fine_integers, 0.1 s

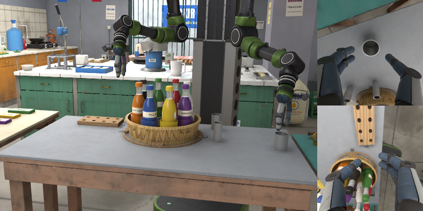R 391 -284 1004, 0 0 -100, -92 -39 0, 40, tips 0 -29 145, 12 27 146, -12 28 147. L 337 448 862, 0 -1 -100, 100 -3 0, 71, tips 0 45 145, 12 -43 147, -12 -44 147. Base. Camera 1627 663 1210, -84 -50 -23, -51 86 1
39082,-28439,100442,-26214,17269,-68,3954,0,-2916,14543,1151,2747,14616,-1152,2750,14660,33676,44785,86234,22462,21883,-140,7142,0,4496,14546,1152,-4336,14670,-1152,-4377,14693,0,0,0

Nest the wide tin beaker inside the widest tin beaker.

39075,-28460,100437,-26218,17272,-67,3924,0,-2868,14482,1151,2686,14637,-1152,2786,14667,33584,45124,84702,22324,22154,-70,7212,0,4526,14540,1152,-4420,14670,-1151,-4461,14692,-3,-16,-4
